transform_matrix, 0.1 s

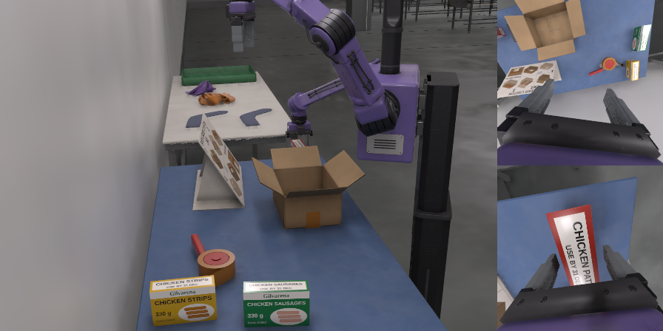R 436 -427 78, 0 1 -100, -90 -43 0, 84. L 453 246 621, 0 0 -100, 0 100 0, 94. Base. Camera -23 1713 822, 29 -89 -35, -95 -30 -4
right matrix: 0.432 -0.902 -0.005 0.436 -0.902 -0.432 0.005 -0.427 -0.007 0.002 -1.000 0.078; gripper: 0.084
left matrix: -1.000 -0.001 0.001 0.453 -0.001 1.000 0.000 0.246 -0.001 0.000 -1.000 0.621; gripper: 0.094
base: 0.000 0.000 0.000

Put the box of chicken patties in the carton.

right matrix: 0.433 -0.902 0.002 0.436 -0.902 -0.433 -0.004 -0.427 0.005 0.000 -1.000 0.078; gripper: 0.044
left matrix: -1.000 0.000 0.001 0.453 0.000 1.000 0.000 0.246 -0.001 0.000 -1.000 0.621
